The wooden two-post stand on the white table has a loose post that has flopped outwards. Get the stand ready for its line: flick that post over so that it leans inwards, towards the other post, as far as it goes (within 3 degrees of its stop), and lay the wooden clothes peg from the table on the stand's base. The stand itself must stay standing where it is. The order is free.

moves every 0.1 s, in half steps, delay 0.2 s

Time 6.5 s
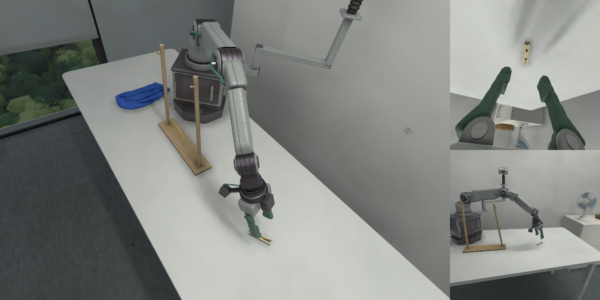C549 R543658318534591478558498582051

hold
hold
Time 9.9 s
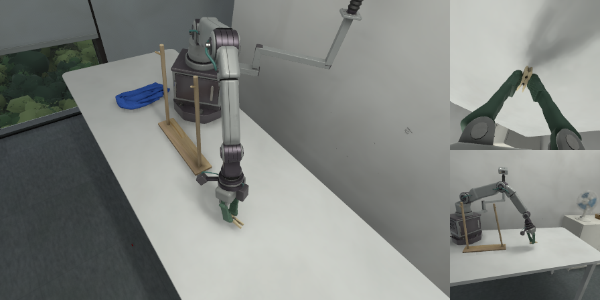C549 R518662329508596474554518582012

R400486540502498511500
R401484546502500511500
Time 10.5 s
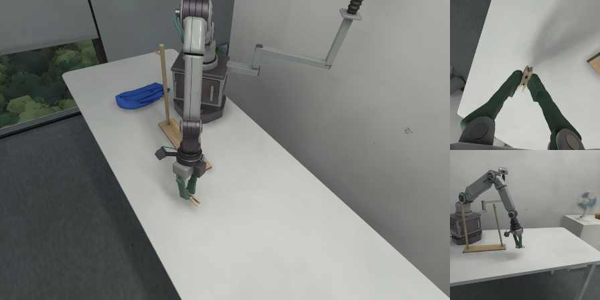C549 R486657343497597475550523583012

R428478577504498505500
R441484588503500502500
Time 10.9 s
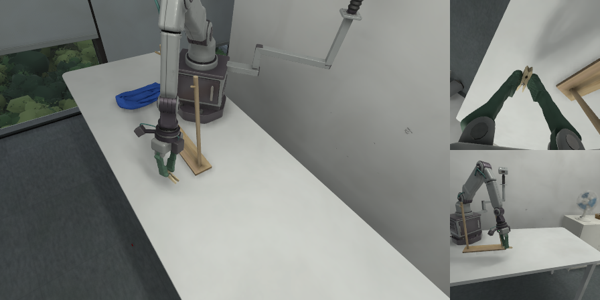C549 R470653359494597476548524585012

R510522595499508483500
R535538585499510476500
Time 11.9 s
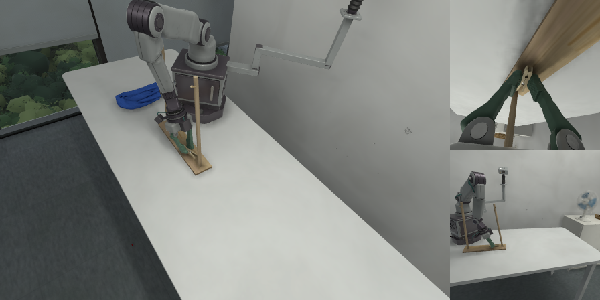C549 R484670394527593476563502577012

hold
hold
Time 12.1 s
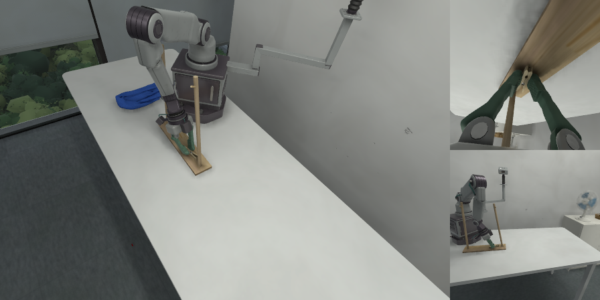C549 R485672395528593476564500577012

R500502500500500500512
hold
hold
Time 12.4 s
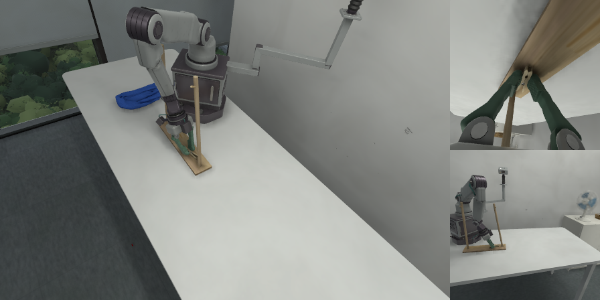C549 R485672395529593476564500577012

hold
R500500500500500500509
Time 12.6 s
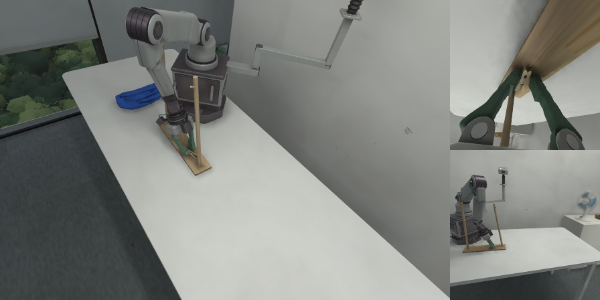C549 R485672395529593476564500577024

R498488499
R497472498500500500521
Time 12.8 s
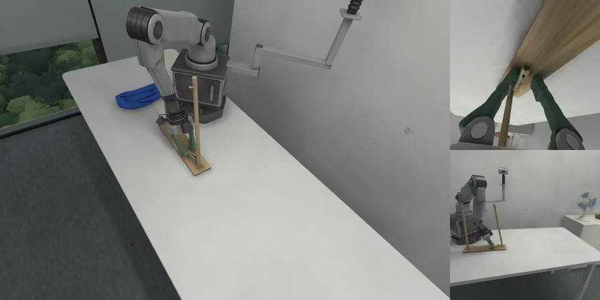C549 R485672395529593476564500577024

R482450495502500501500
R466434490503500502530
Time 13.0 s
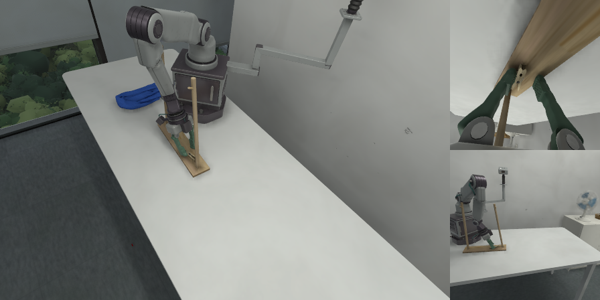C549 R485671395529593476564500577033

R454436487502500504500
R450448485504500505500
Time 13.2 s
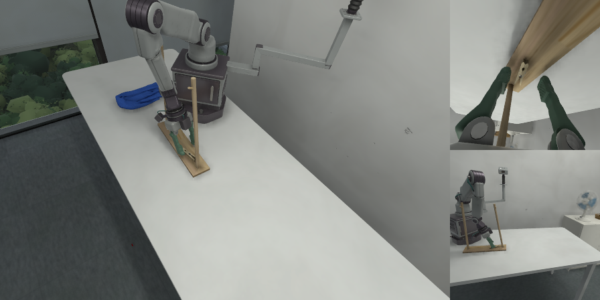C549 R483665394528593476564500577053

R454456487504500505507
R463466490502500504500
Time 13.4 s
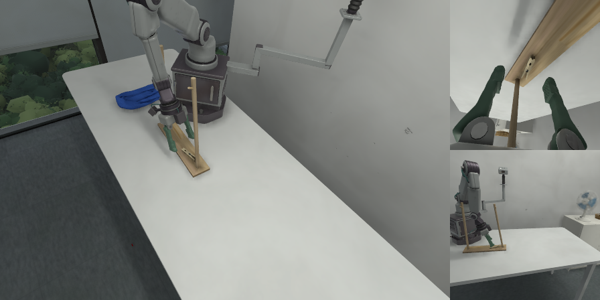C549 R479658393527594477564500577073

R477480495
R491490496
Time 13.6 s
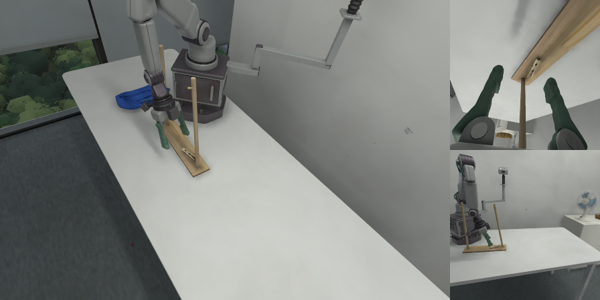C549 R473653392526594479564500577080

hold
hold
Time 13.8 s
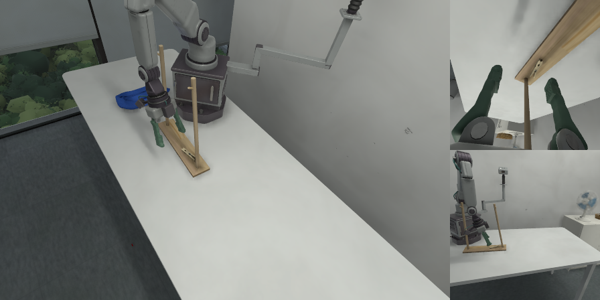C549 R471651391525595479564500577080

hold
hold
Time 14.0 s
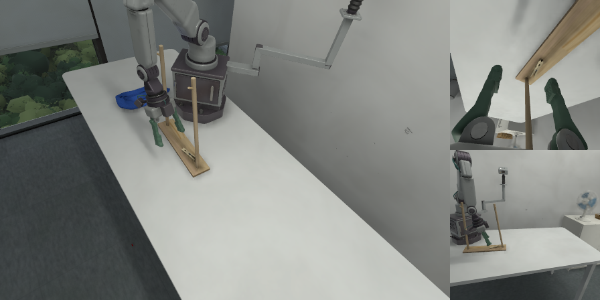C549 R470650391525595479564500577080

hold
hold
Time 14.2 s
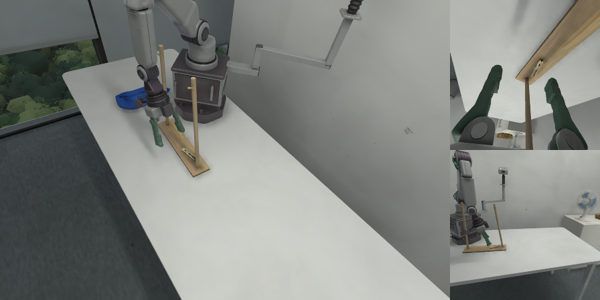C549 R470650391525595479564500577080

hold
hold
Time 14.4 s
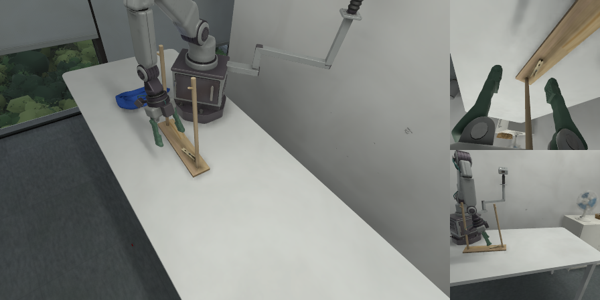C549 R470650391525595479564500577080

hold
hold
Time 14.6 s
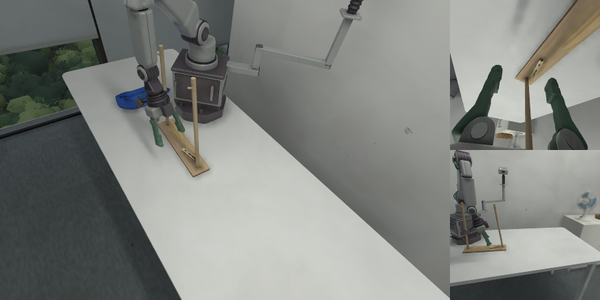C549 R471650391525595479564500577080

hold
hold
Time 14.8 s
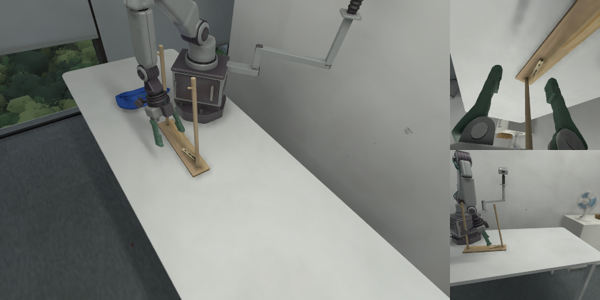C549 R471650391525595479564500577080

done
